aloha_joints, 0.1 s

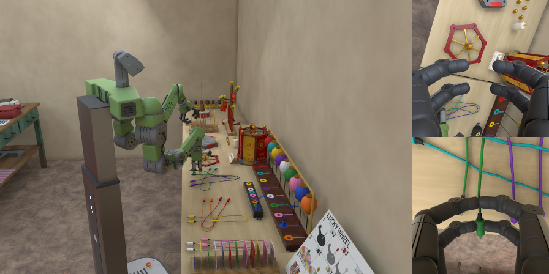R joints -37 11 49 43 141 122 -71, 495 126 45, 4 10 -99, -40 -91 -11, 0, tips 18 -7 131, 18 5 132, -18 11 129, -18 -12 129. L joints 17 4 74 62 126 139 -75, 596 357 298, 49 16 -86, 87 -11 48, 28, tips 18 22 131, 18 -22 131, -18 -22 131, -18 22 131. Torso joints 648. Base. Camera -512 -1654 1019, 48 80 -34, 86 -52 0
[0.296, 0.070, 1.285, 1.084, 2.201, 2.433, -1.304, 0.22, 0.018, 0.022, 0.131, 0.018, -0.022, 0.131, -0.018, -0.022, 0.131, -0.018, 0.022, 0.131, -0.638, 0.194, 0.862, 0.759, 2.458, 2.133, -1.243, 0.00, 0.018, -0.007, 0.131, 0.018, 0.005, 0.132, -0.018, 0.011, 0.129, -0.018, -0.012, 0.129, 0.648, 0.000, 0.000, 0.000]

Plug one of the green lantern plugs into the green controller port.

[0.297, 0.071, 1.284, 1.084, 2.202, 2.432, -1.304, 0.23, 0.018, 0.022, 0.131, 0.018, -0.022, 0.131, -0.018, -0.022, 0.131, -0.018, 0.022, 0.131, -0.638, 0.199, 0.868, 0.752, 2.450, 2.146, -1.251, 0.00, 0.018, 0.016, 0.110, 0.018, -0.029, 0.096, -0.018, -0.021, 0.102, -0.018, 0.020, 0.102, 0.648, 0.000, 0.000, 0.000]
